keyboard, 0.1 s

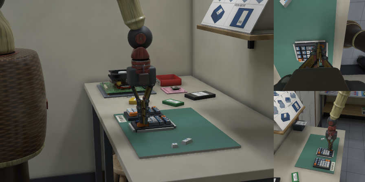R 7 431 1446, 1 100 0, -98 1 -21, 0. Base. Camera 483, -1 23 97, 100 3 0

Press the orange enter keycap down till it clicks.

> f2
